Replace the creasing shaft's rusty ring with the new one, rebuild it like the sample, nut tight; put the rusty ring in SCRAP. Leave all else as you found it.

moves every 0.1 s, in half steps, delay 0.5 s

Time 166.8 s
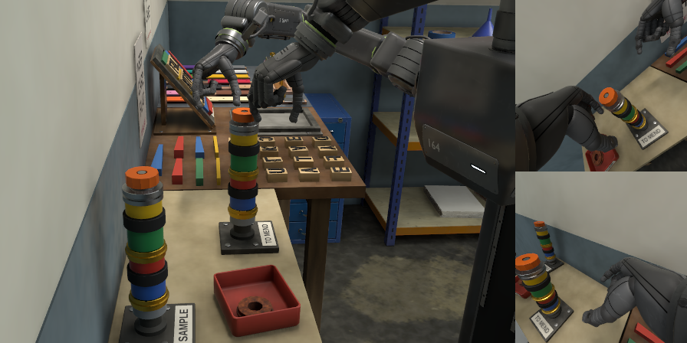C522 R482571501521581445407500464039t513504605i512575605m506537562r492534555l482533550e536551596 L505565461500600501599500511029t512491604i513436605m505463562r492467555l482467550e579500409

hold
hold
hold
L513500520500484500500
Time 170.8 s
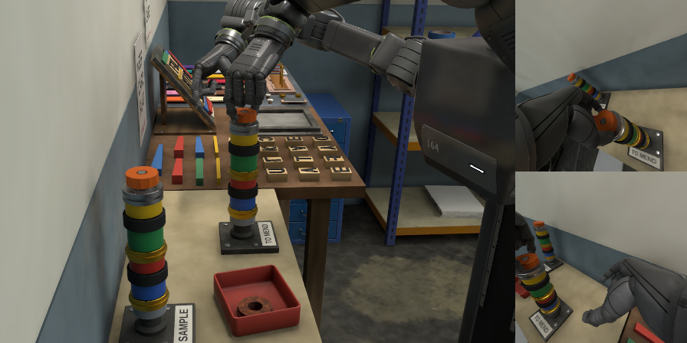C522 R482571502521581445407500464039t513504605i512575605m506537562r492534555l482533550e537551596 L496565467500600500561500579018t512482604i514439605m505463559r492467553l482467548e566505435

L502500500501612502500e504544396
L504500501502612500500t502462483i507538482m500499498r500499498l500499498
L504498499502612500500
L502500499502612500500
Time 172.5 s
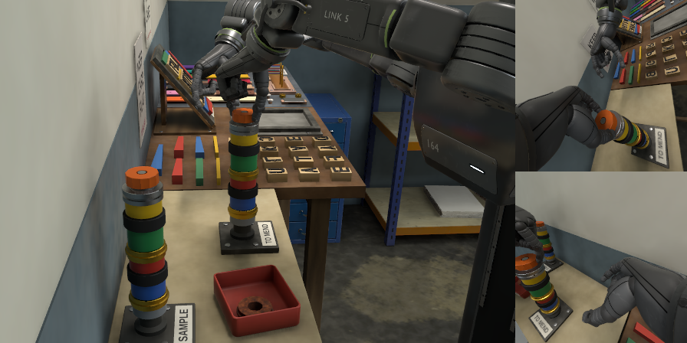C522 R482571502521581445407500464039t513504605i512575605m506537562r492534555l482533550e537551596 L496565467500600500575500434019t515481604i512438605m505462553r491464547l482465543e563527395

L504498501502560500500t497463483i507539481
L506498501502560500500
L506500501500554500500e478516527
L508500502500542500500
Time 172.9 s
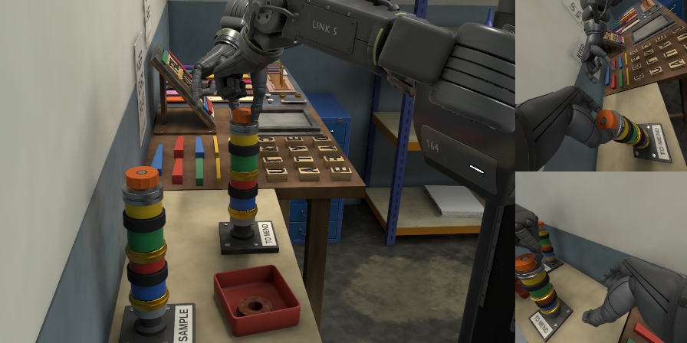C522 R482571502521581445407500464039t513504605i512575605m506537562r492534555l482533550e537551596 L495565467500600500558500418018t516481604i512438605m505462553r492464547l482465543e560532395

L504498499500490500500e503500497
Lt493463483
hold
hold
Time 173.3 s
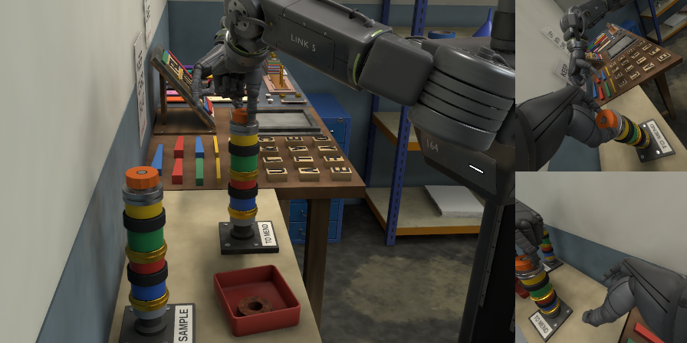C522 R482571502521581445407500464039t513504605i512575605m506537562r492534555l482533550e537551596 L495565467500600501528500404018t518481604i512438605m505462553r492464547l482465543e556538397

hold
L502498500500518502500
L504498501500530502500e487508517
L504498501500530502500t494464483i507540480
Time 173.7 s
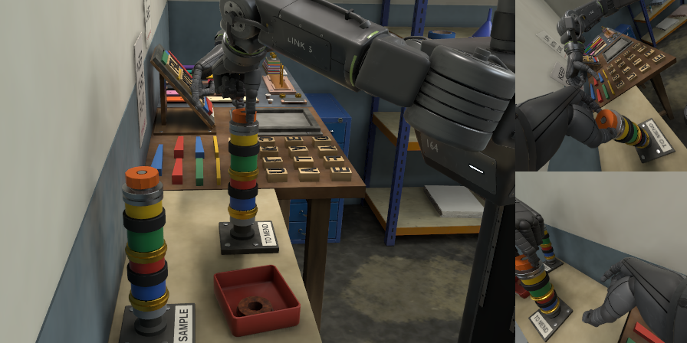C522 R482571502521581445407500464039t513504605i512575605m506537562r492534555l482533550e537551596 L495565467500600500528500404018t517481604i512438605m505462553r492464547l482465543e555538398

hold
hold
hold
Lt490463483
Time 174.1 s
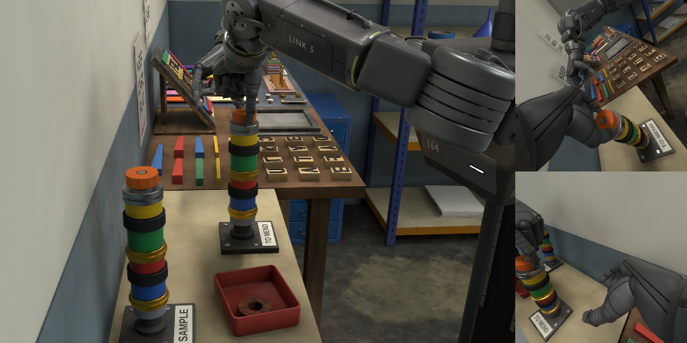C522 R482571502521581445407500464039t513504605i512575605m506537562r492534555l482533550e537551596 L495565467500600500526500403018t516481604i512438605m505462553r492464547l482465543e555539398

hold
Lt496481495i504522494
L504496499t501500500i500501500e501492504
Lt500501500i500499500e500488506
Lt498501500i500498500
L506484500t498501500i500498500
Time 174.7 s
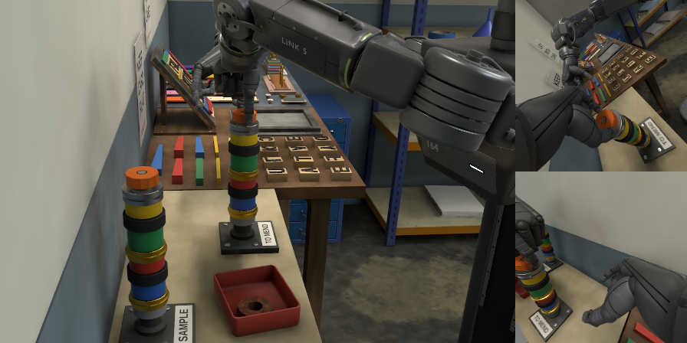C522 R482571502521581445407500464039t513504605i512575605m506537562r492534555l482533550e537551596 L495565467499600500517500401018t518481604i512438605m505462553r492464547l482465543e554539400

L506462501t498502500i500498500e503474513
L513444491t497510500i501492500m500501503r500500502l500501503e511460507
L525436474t495512500i501490500m500500505r500501503e527450490
L545442447t495509500i501493500m500500505r500502506l500502505e541460463
L565452424t496504500i500499500m500500505e555472438
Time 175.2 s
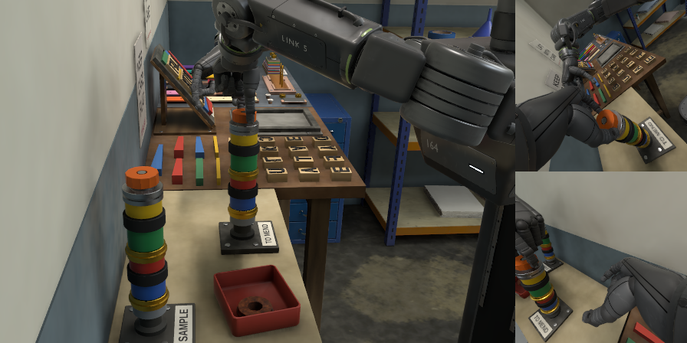C522 R482571502521581445407500464039t513504605i512575605m506537562r492534555l482533550e537551596 L495565467499600500516500401022t520483604i511436605m505462553r492464547l482465543e555538400

L575460408t498500500i500501500m500500504r500500503l500500503
L581466401m500501504r500500503l501500501
L575470410t499499500r500500502l501500501e573488432
L565476426l501500501e565484449
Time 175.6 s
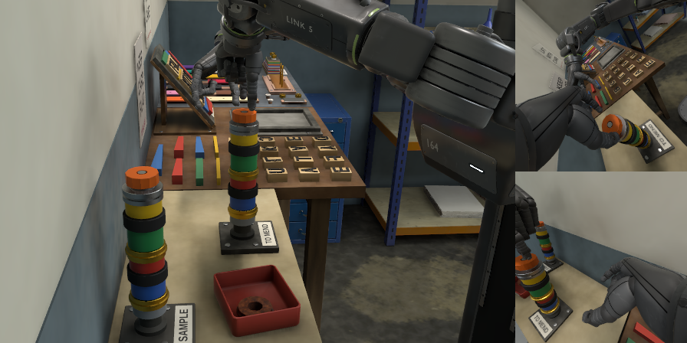C522 R482571502521581445407500464039t513504605i512575605m506537562r492534555l482533550e537551596 L497558466499600500515500401032t517491604i512429605m505463555r492465548l482466545e556532400

L544484449r500500501l500500501e545486468
L526490472l500500501
L511496488
hold
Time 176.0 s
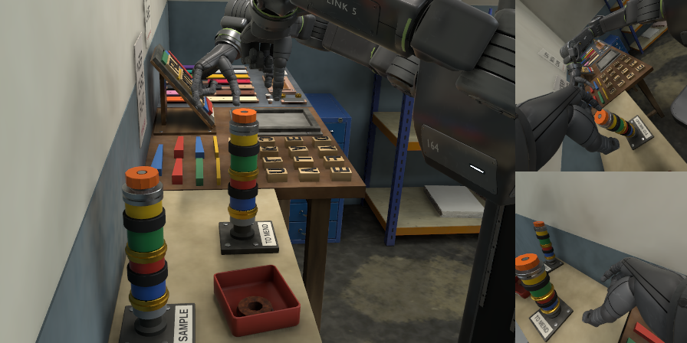C522 R482571502521581445407500464039t513504605i512575605m506537562r492534555l482533550e537551596 L507550452499600500515500401036t513494604i512427605m505463561r492466553l482467548e567529388

hold
hold
hold
hold
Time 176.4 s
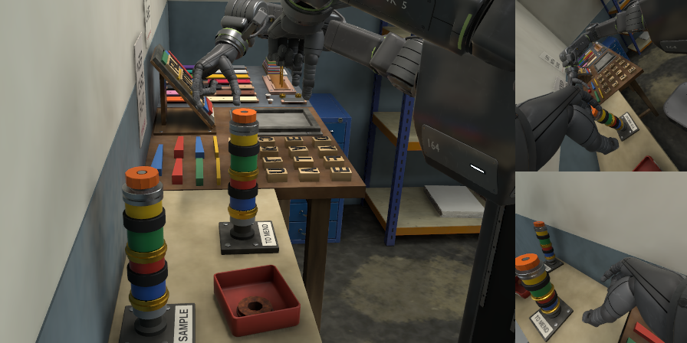C522 R482571502521581445407500464039t513504605i512575605m506537562r492534555l482533550e537551596 L516547442499600500515500401036t513494604i512427605m505464562r492466555l482467549e576527381

hold
hold
hold
hold
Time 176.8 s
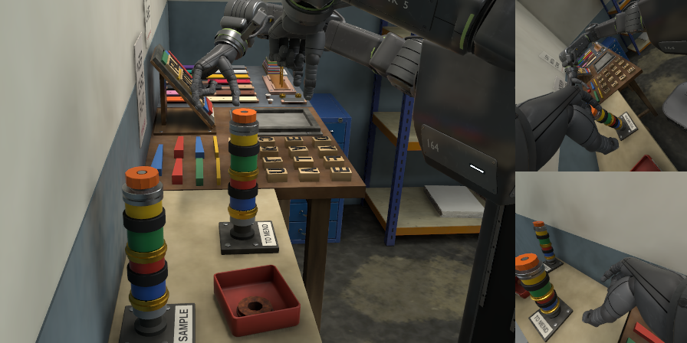C522 R482571502521581445407500464039t513504605i512575605m506537562r492534555l482533550e537551596 L516547442499600500515500401036t513494604i512427605m505464562r492466555l482467550e576527381

hold
hold
hold
hold
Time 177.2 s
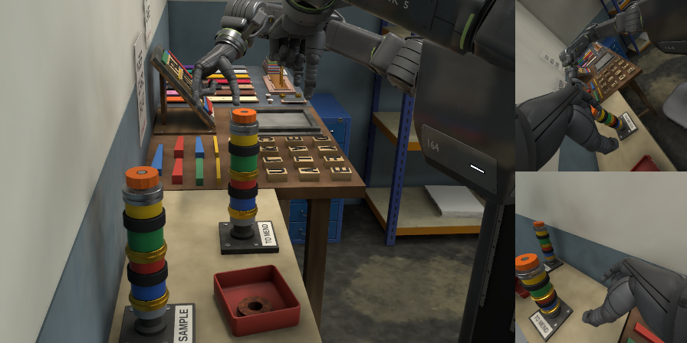C522 R482571502521581445407500464039t513504605i512575605m506537562r492534555l482533550e537551596 L516547442499600500515500401036t513494604i512427605m505464562r492466555l482467550e576527381

hold
hold
hold
hold
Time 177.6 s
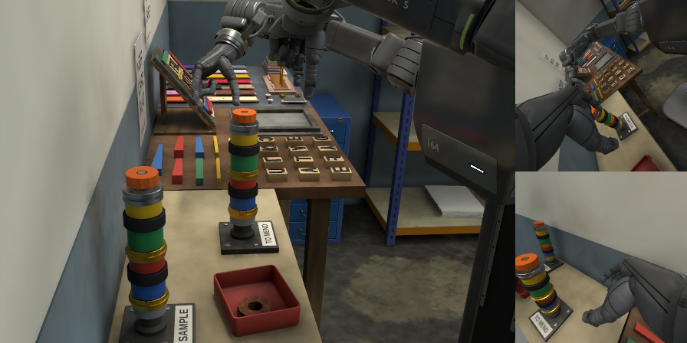C522 R482571502521581445407500464039t513504605i512575605m506537562r492534555l482533550e537551596 L516547442499600500515500401036t513494604i512427605m505464562r492466555l482467550e576527381

done
